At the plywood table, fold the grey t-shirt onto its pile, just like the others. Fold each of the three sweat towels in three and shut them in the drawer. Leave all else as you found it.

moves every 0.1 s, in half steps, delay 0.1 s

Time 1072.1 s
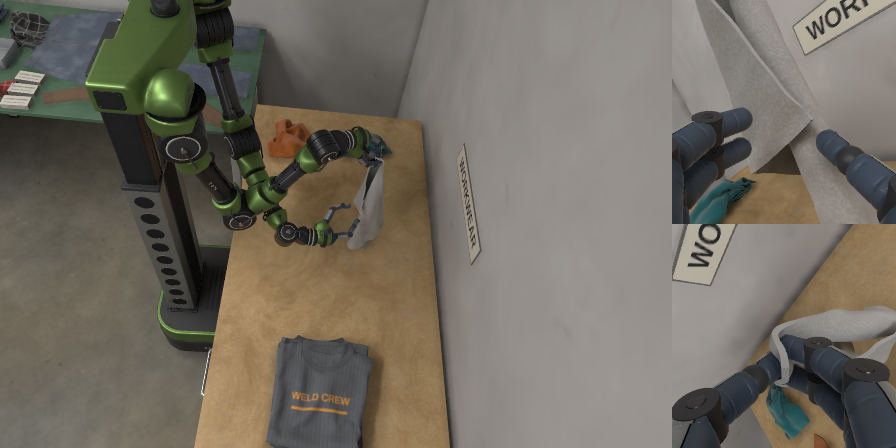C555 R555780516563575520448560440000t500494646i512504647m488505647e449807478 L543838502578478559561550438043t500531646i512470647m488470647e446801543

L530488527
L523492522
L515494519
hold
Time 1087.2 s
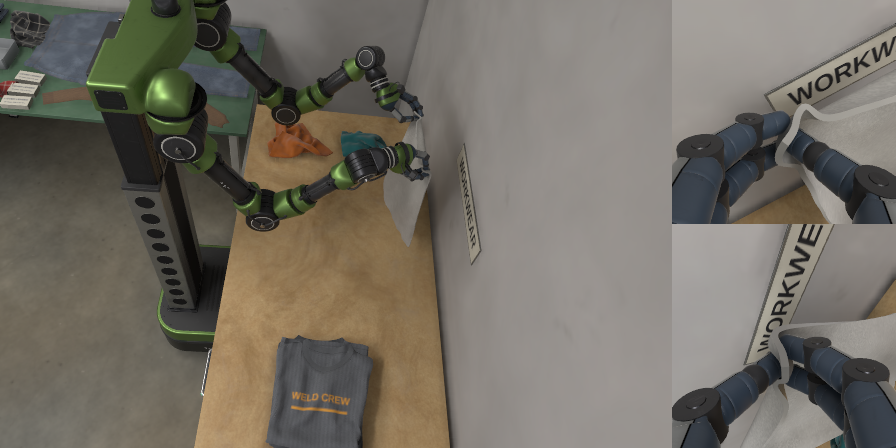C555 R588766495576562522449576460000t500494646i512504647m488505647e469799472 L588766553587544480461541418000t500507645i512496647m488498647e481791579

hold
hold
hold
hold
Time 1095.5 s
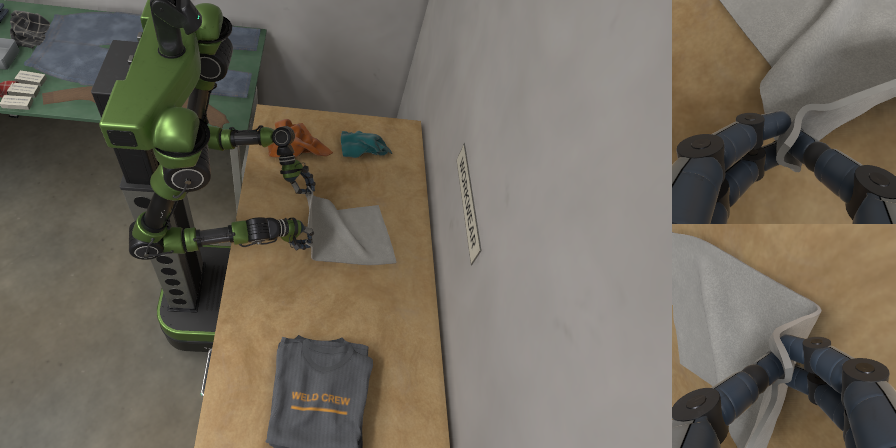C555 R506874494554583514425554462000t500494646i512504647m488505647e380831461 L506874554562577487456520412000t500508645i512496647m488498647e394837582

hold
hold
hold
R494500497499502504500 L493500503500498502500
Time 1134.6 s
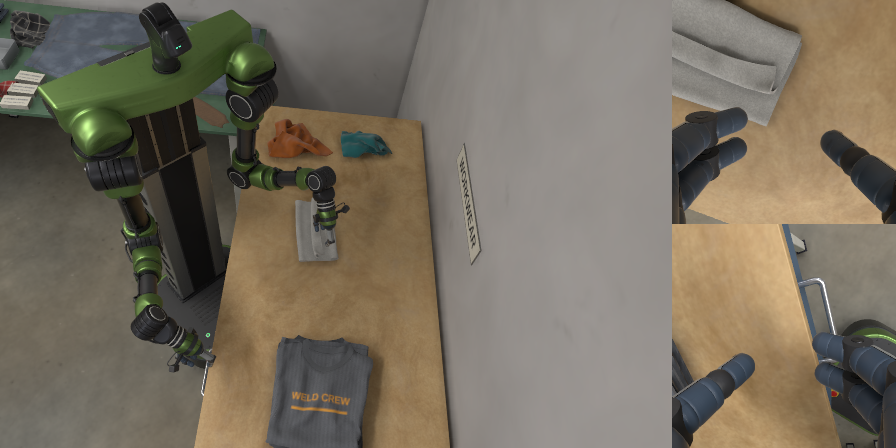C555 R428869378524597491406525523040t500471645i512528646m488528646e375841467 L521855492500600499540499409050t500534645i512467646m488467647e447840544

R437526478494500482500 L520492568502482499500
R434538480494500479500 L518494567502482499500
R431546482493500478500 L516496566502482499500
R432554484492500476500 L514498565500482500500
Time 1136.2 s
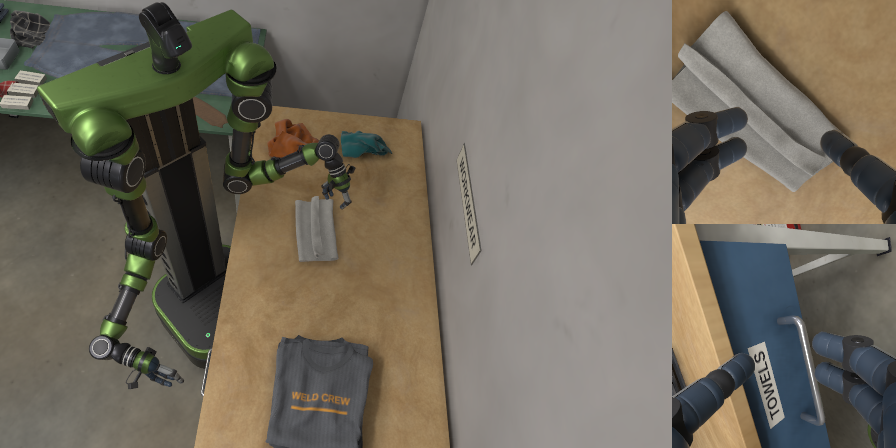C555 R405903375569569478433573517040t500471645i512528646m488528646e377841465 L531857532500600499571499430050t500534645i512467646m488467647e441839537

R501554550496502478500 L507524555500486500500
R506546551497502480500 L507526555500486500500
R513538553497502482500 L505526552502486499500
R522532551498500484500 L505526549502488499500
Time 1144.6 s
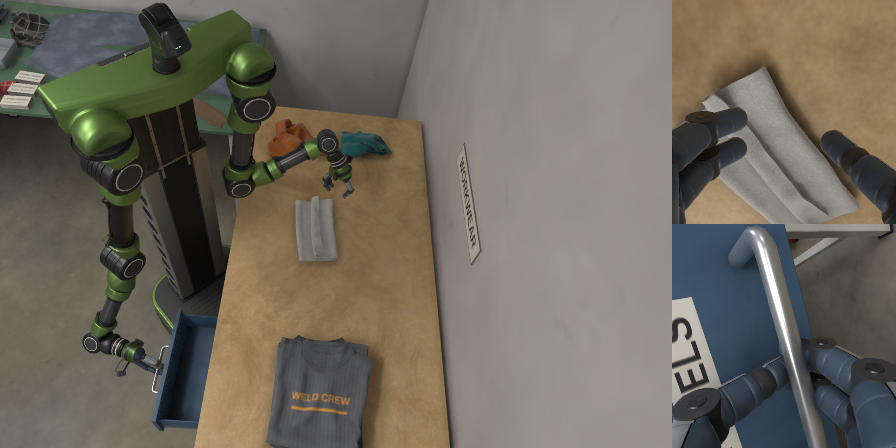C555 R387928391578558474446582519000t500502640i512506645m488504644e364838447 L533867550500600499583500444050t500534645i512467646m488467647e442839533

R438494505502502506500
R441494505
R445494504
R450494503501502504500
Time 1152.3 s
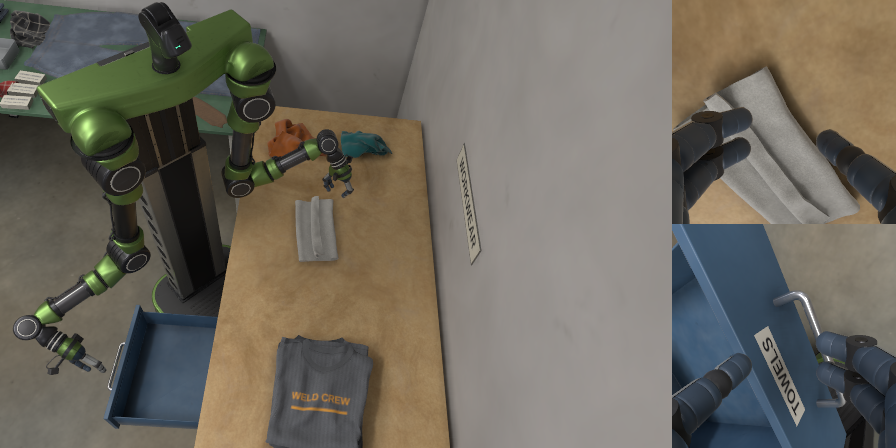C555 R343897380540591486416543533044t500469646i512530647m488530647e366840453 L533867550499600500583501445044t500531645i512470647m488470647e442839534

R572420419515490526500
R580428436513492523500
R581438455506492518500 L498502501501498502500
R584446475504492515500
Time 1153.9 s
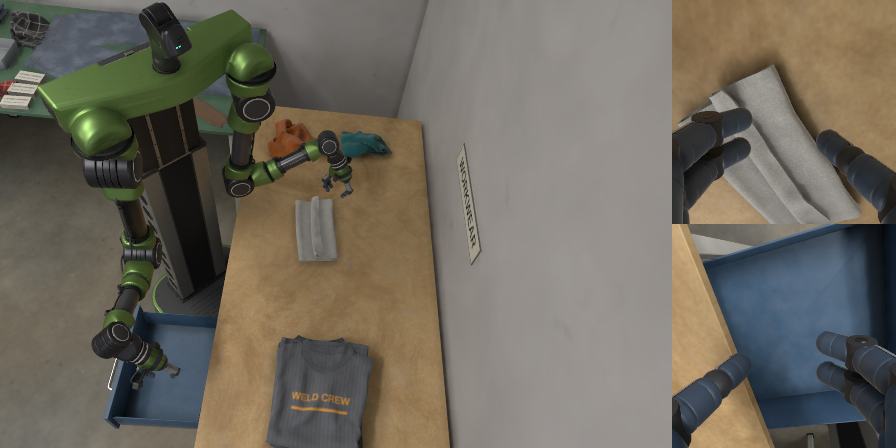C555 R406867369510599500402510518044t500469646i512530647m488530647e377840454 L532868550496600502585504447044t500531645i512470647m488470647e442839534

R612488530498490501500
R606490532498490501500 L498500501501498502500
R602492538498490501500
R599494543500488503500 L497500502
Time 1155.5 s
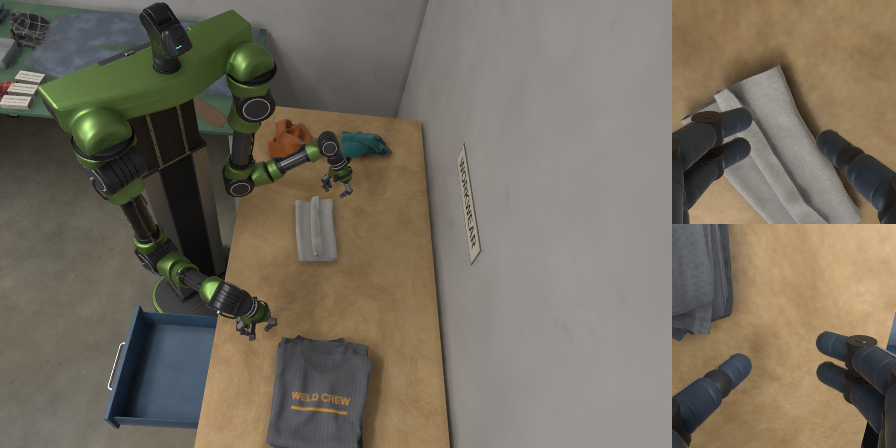C555 R471864407502600500400502491044t500469646i512530647m488530647e389840454 L532868550494600504586507450044t500531645i512470647m488470647e441839534

R579498593500486500500
R576498593501486502500
R575498594501486502500
R574498592501486502500 L496498501500498503500
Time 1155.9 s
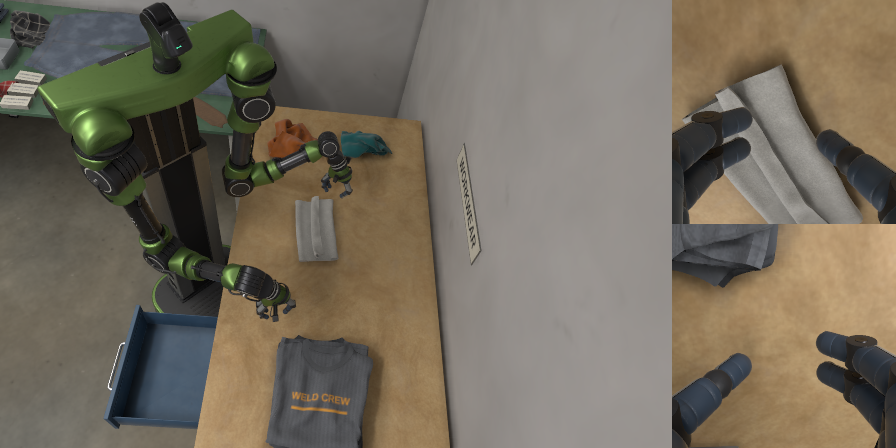C555 R485864422501600500401501483044t500469646i512530647m488530647e394839455 L531868550493600504587508451044t500531645i512470647m488470647e441839534

R571498592501486502500
R568500592500488503500 L496500501
R566500593500488503500 L496500501500498500500
R565502594498488501500
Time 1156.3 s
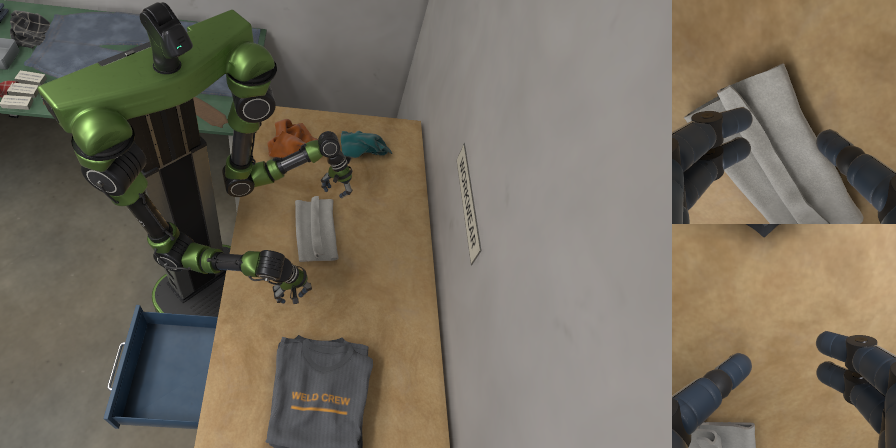C555 R496864436499600500403499475044t500469646i512530647m488530647e402837456 L531868550492600504587509452044t500531645i512470647m488470647e442839534

R563502595498488501500
R561504599498488501500 L497498500501498502500
R560504600500488503500
R560504600500488503500 L496500501
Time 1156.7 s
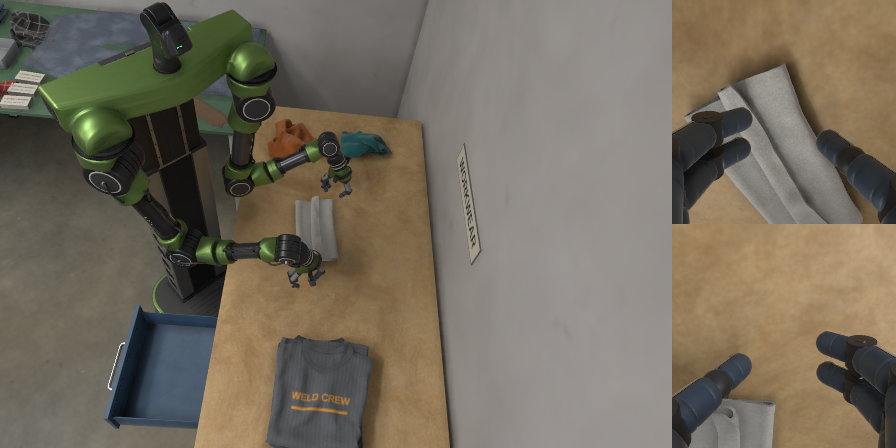C555 R507865452497600499405497469044t500469646i512530647m488530647e410834459 L531869550492600504588509453044t500531645i512470647m488470647e441839534

R558506602500488503500 L496500501
R555506604498488501500 L496500501501498502500
R553508605498488501500
R549508603498488501500 L496498501
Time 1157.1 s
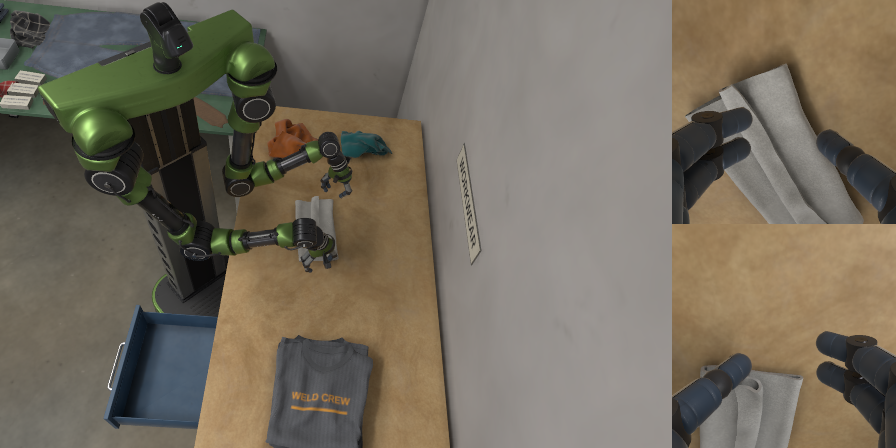C555 R517866468495600498407495463044t500469646i512530647m488530647e420830463 L531869550491599505588510453044t500531645i512470647m488470647e441839534

R547506600498488501500
R541506592498490501500
R536506583498492501500 L496498498500498500500
R529506574500492500500
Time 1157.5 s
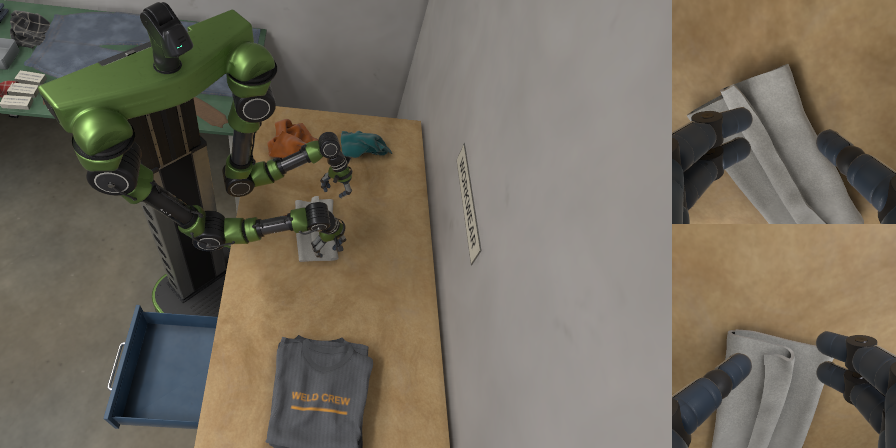C555 R525867485494600496410493457044t500469646i512530647m488530647e428825469 L530869551490599505588511454044t500531645i512470647m488470647e441839535

R524504564500494500500
R519502554500494500500 L496498501
R514502545 L496498501501500502500
R510502533500496500500
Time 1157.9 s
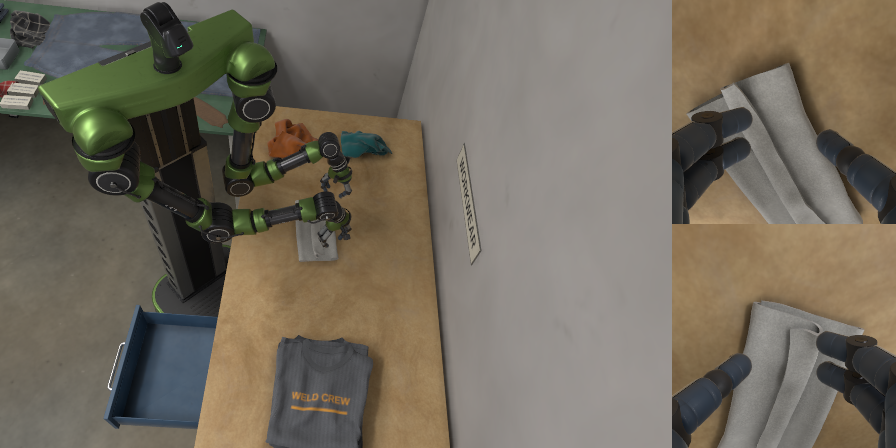C555 R530868496493600495412492453044t500469646i512530647m488530647e434821474 L530869550490599505588511455044t500531645i512470647m488470647e441839535

R507502522
R503500513
hold
R498498504
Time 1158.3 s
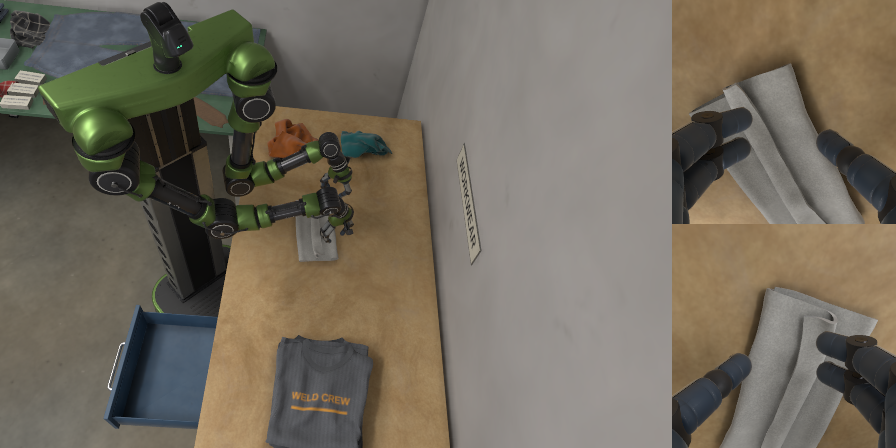C555 R532869500493600495413491452044t500469646i512530647m488530647e436819476 L530869551489599505588512455044t500531645i512470647m488470647e441839535

hold
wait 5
R496496498
hold
hold
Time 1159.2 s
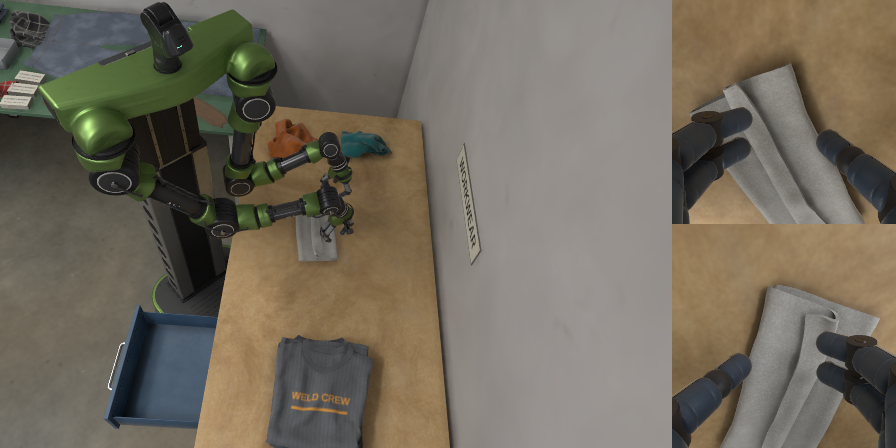C555 R532869501493600495413492452044t500469646i512530647m488530647e436819476 L530869550489599505588512455044t500531645i512470647m488470647e441839535

hold
R497500500 L497500500
R497508500e503508500 L497510500e500510500
R497524500e503524500 L497526500e500526500
R497544500e503540500 L497544500e499542498
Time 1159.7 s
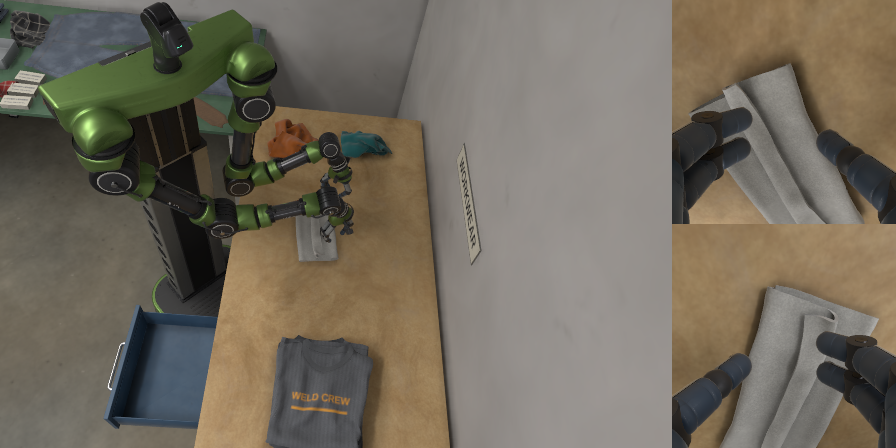C555 R532869500493600495413492452044t500469646i512530647m488530647e436819476 L530869550489599505588512455044t500531645i512470647m488470647e441840535

R497560500e501550502 L497558500e497550500
R497562500e501552502 L497562500e497554500
R497558500e501554502 L497558500e497554500
R496550501e501554502 L498552501e500554500
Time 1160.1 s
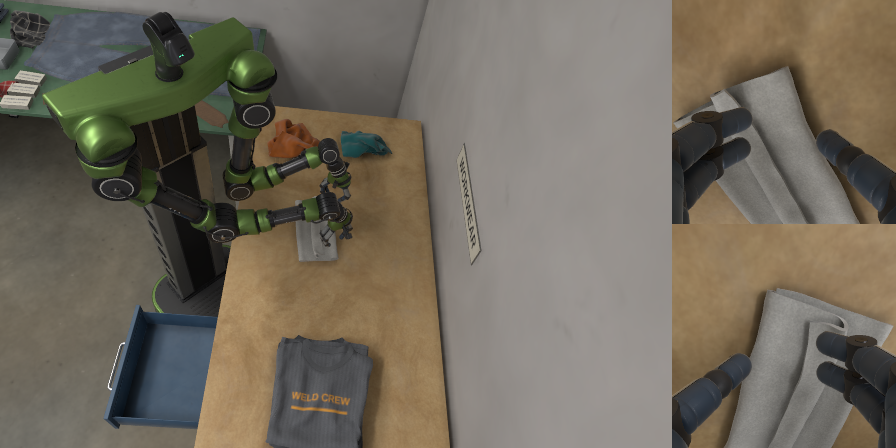C555 R532877500493600495413491452044t500469646i512530647m488530647e436826476 L530878550489599505588512455044t500531645i512470647m488470647e441847535

R496538501e503552500 L498538501e506554501
R497522502e503534500 Le506538501
R498508501
L497500500
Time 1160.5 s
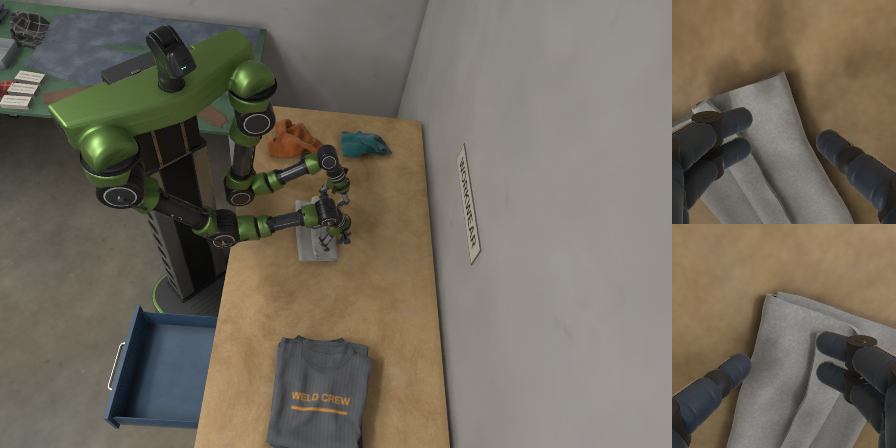C555 R531885500493600495413491452044t500469646i512530647m488530647e436834476 L530885550489599506588512455044t500531645i512470647m488470647e441855535

hold
hold
R497506500498500501500 L496506501
R500512500498500504500 L496512501
R501520502 L494520499501498502500
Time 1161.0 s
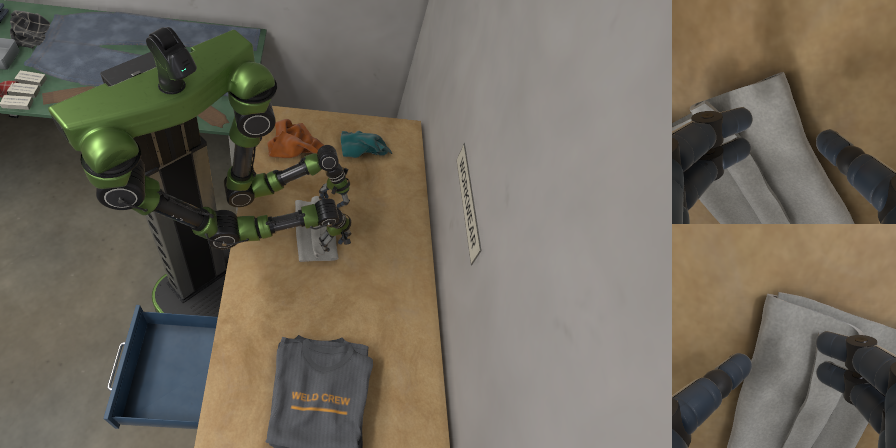C555 R532885500493600495413491452044t500469646i512530647m488530647e436835476 L530885551489599506588512455044t500531645i512470647m488470647e441856535

R502524503498500507500 L493524500502498503500
R502526503498500507500 L493526500504498505500
R502526503496500508500 L493526500504498505500
R501528502496500508500 L493526500
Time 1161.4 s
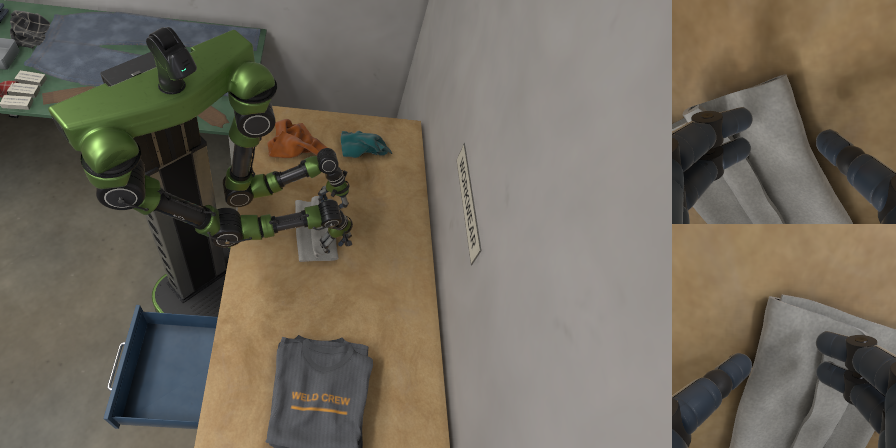C555 R532889501489599493413487452044t500469646i512530647m488530647e438833477 L529889551487599507588514456044t500531645i512470647m488470647e440855535

R504526502 L493526500502498503500
R501524502496500505500 L493524500502498503500
R501520502498500504500 L494520499
L494514499
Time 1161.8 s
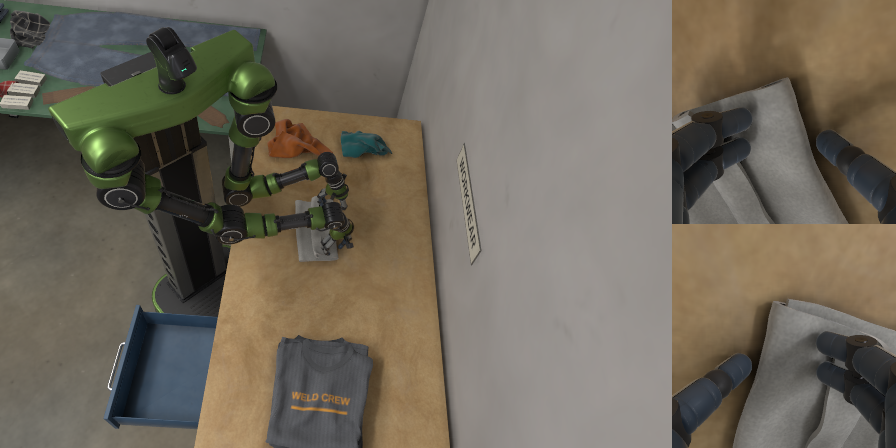C555 R533894501485598491414483452044t500469646i512530647m488530647e441829478 L529894551485599508589517457044t500531645i512470647m488470647e439855535

L497506500
hold
hold
R496500498t500505500i500496500m500495500 L496498501t500496500i500504500m500505500
Ri500495500 L494498502t500495500i500505500
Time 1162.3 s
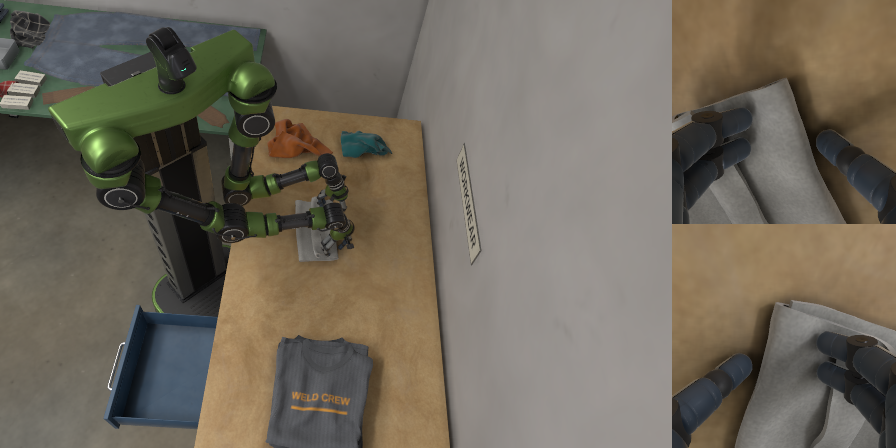C555 R533895501484598491414482452044t500469646i512530647m488530647e443828479 L528895551484598508589518457044t500531645i512470647m488470647e439855535

R493500498t500506500i500495500m500495500 L492498503i500505500m500505500
R493498498t500506500i500495500m500495500 L492498503500500500500t500495500i500505500m500505500
R492498496t500506500i500495500m500494500 L492498503t500495500i500505500m500506500
R492498496t500506500i500495500 L492498503t500495500i500505500
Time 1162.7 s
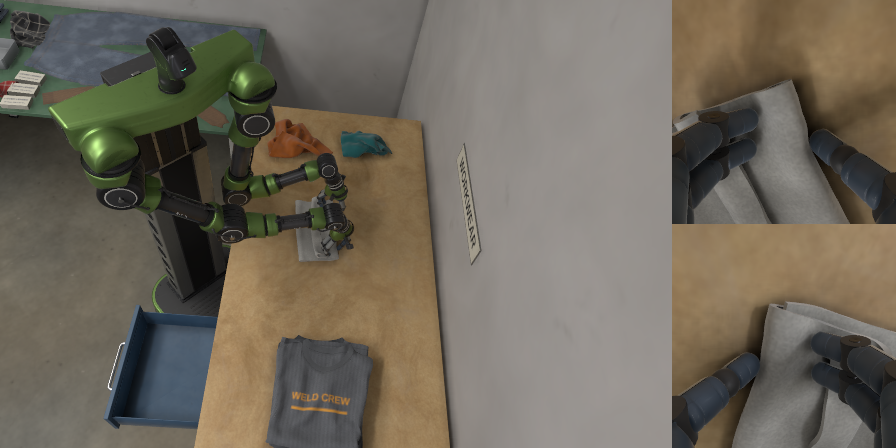C555 R533895501484598491414482452033t500475646i512526647m488525647e442829478 L528895551484598508589518457034t500526645i512475647m488475647e439855534

R490500497t500506500i500495500m500494500 L492500503t500495500i500505500m500506500
Rt500506500i500495500m500494500 L491500502t500495500i500506500m500506500
R493500498t500506500i500494500m500494500 L491500502t500495500i500506500m500506500
R492500496t500506500i500494500m500494500 Lt500495500i500506500m500506500
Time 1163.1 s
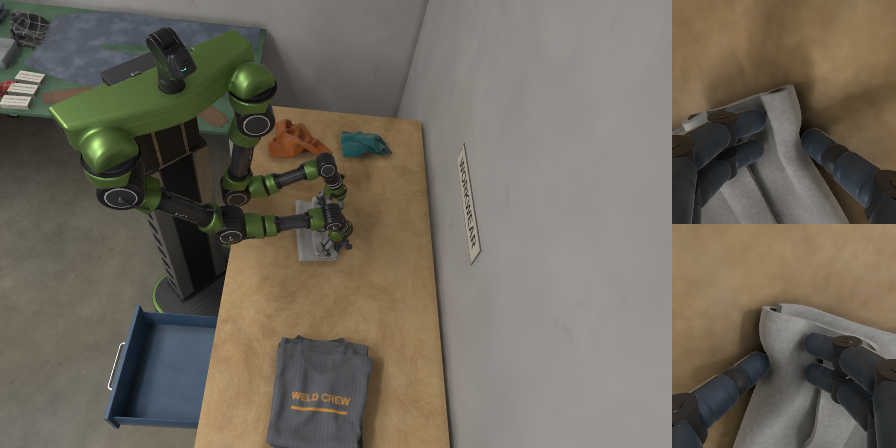C555 R532895500484598491414482452022t500482646i512521647m488520647e441830478 L527895551484598508588518457023t500520645i512480647m488480647e438855534

R492500496t500506499i500494499m500493499 L492500503t500495500i500506499m500507499
R492500496t500506499i500494499m500493499 Lt500495500i500506500m500507499
Rt500506500i500494500m500493500 L494500502t500495500i500506500m500507500
Rm500494500 Lt500494500i500505500m500506500
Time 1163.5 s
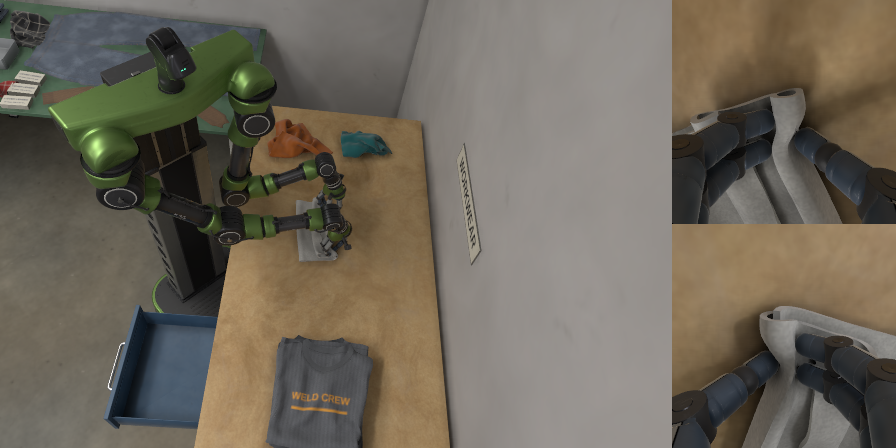C555 R531895500484598491414482452010t500488646i512516647m488515647e440831478 L526895552484598508589518457013t500516646i512486647m488486647e437855534

Rt500501500i500494500m500493499 Lt500494499i500507499m500506499
Ri500493499m500491499 Lt500498499i500507499m500508499
Ri500492499 Li500507499
Ri500492499m500491499 Li500507499m500508499
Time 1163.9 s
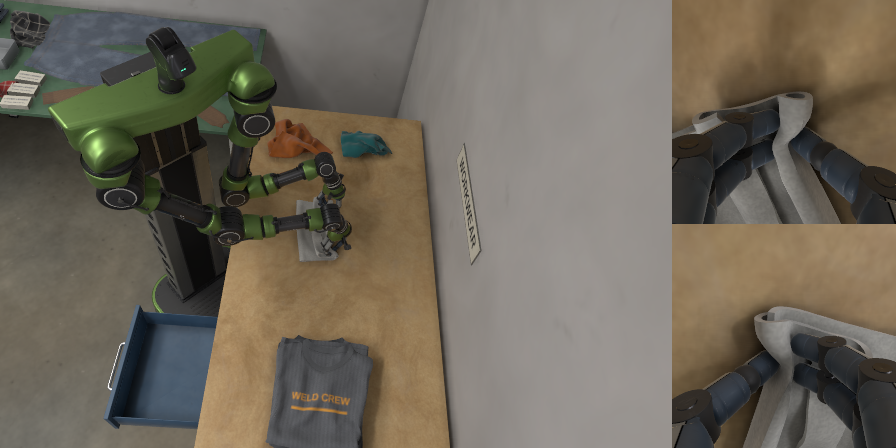C555 R531894500484598491414482452007t500488647i512512648m488512648e440831478 L526895552484598508589518457007t500514647i512489648m488490648e437855534

Ri500492499m500497498 Li500507499m500508499
Ri500494499 Li500508499m500504499
Rt500515494i500489495m500487494 Lt500491497i500507497m500508497
Rt500525487i500482490m500478490 Lt500480491i500515492m500516492
Rt500531481i500476486m500473486 Lt500471484i500522487m500523487
Lt500470483i500523487m500524486
Ri500477488
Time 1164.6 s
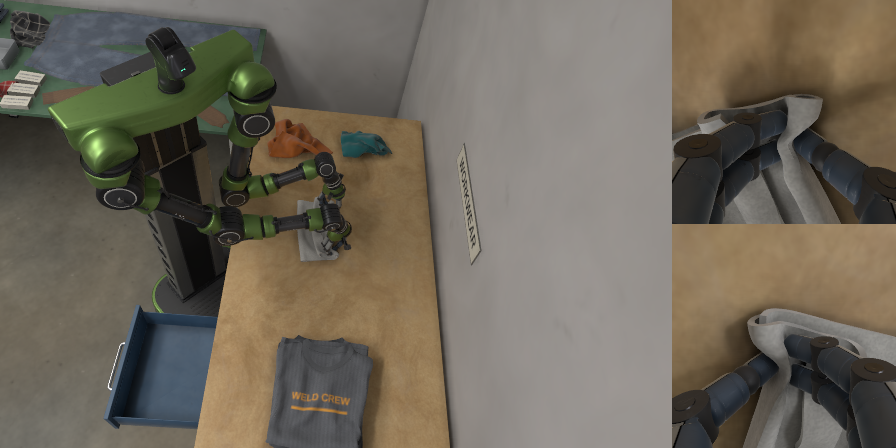C555 R531894500484598491414482452002t500489646i512508647m488508647e440831478 L526895552484598508589518457001t500513645i512494647m488495647e437855534

Rt500529483
Rm500475487
hold
R495496496 L499496498499502498500
R494488495500502497500 L498488497498504497500
R493480490501502494500 L498478494496506495500
R491472489501504492500 L497470490497508492500
R490466487503504490500 L499464488495508491500
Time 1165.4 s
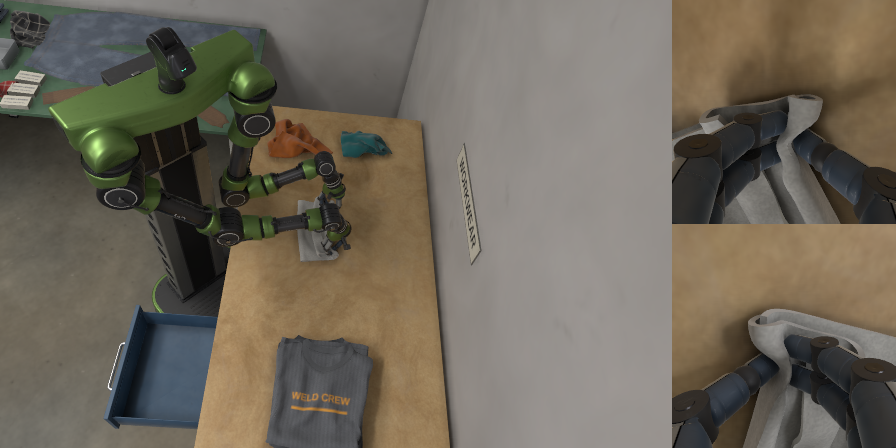C555 R530893499485599491413483453002t500489646i512508647m488507647e439832477 L526893551485599507588516455001t500513645i512495647m488495647e437855533

R489462486503504490500 L497462487495508491500
R489462486503504490500 L499462488495508491500
R490462487503504490500 L499464488495508491500
R491466489504504492500 L497468490497508492500
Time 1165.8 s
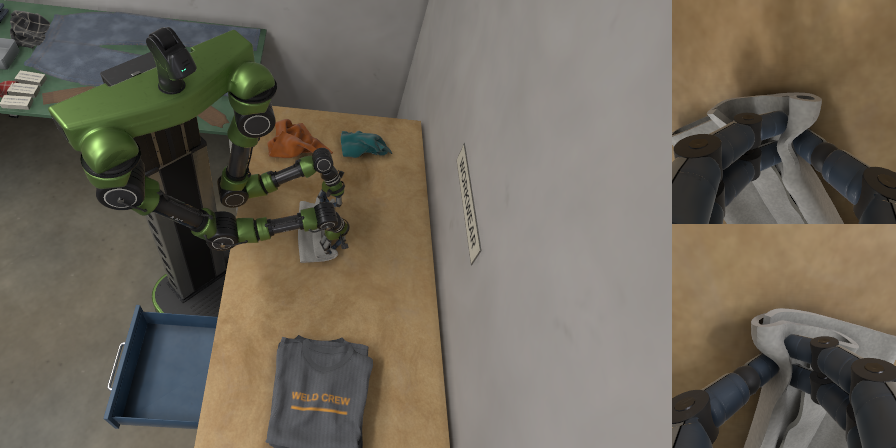C555 R529888497490599493412488455002t500489646i512508647m488507647e434836475 L526888549491599506586511451001t500513645i512495647m488495647e436854533

R491472489502504493500 L498472491497508492500
R494480492 L498480494
hold
hold
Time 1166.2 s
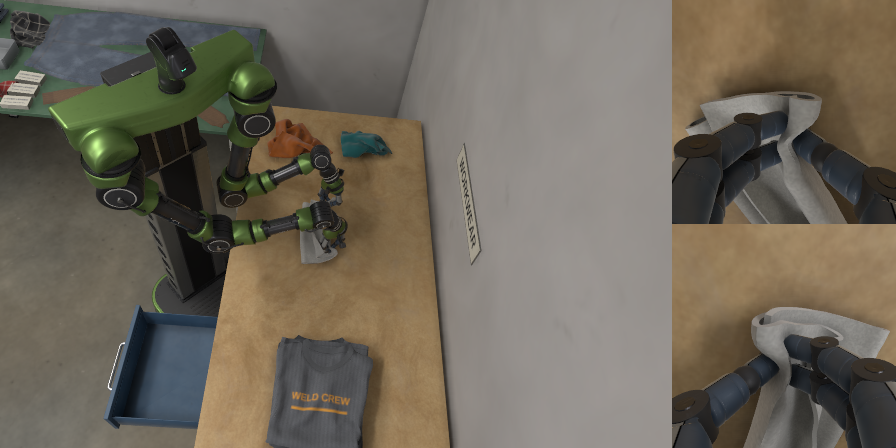C555 R528883495494600495410492456002t500489646i512508647m488507647e432838474 L526883548495600504585507447001t500513645i512495647m488495647e435854533

R497498500 L497498500
hold
hold
hold
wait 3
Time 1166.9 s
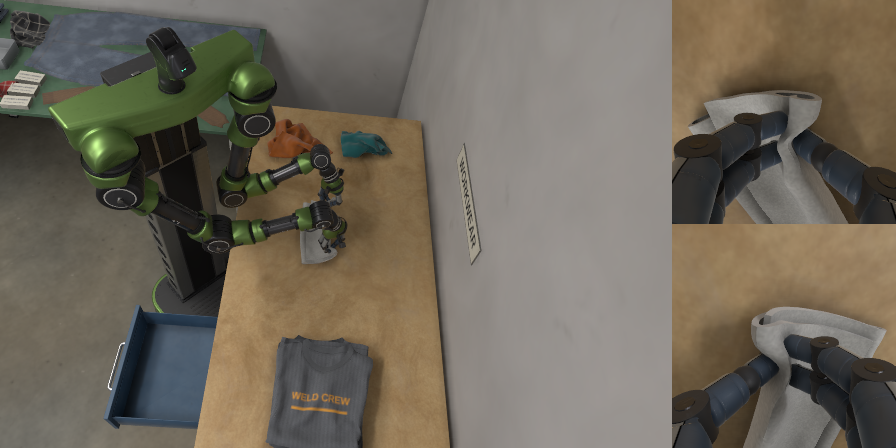C555 R528883495494600495410492456002t500489646i512508647m488507647e432838474 L526883547495600504584506447001t500513645i512495647m488495647e435854533

R499496496 L499494496
R501490492500500497500 L502490493499502498500
R503482485502498496500 L508480484498504497500
R505472476504498495500 L515472476496506495500
R506462465505496494500 L523462465498508494500
